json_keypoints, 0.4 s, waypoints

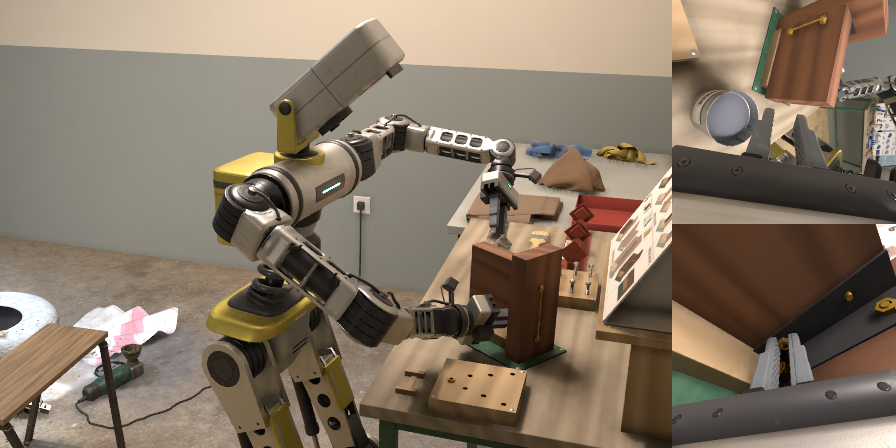R 455 180 890, 63 76 -14, 45 -21 87, 12. L 336 405 1007, 21 -74 -64, -29 -67 68, 24. Base. Camera 880 -1400 1667, -45 83 -33, 88 47 0
{"right": {"points": [379.0, 88.5, 906.6, 447.3, 183.6, 876.1, 461.7, 176.9, 904.0]}, "left": {"points": [311.2, 494.2, 1083.4, 330.0, 390.6, 1021.9, 342.6, 420.0, 991.8]}, "base": [0.0, 0.0, 0.000]}

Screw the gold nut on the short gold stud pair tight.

{"right": {"points": [396.3, 80.7, 922.6, 445.5, 185.1, 887.0, 469.0, 173.7, 897.1]}, "left": {"points": [311.1, 494.6, 1082.3, 329.8, 390.9, 1020.8, 342.4, 420.4, 990.6]}}
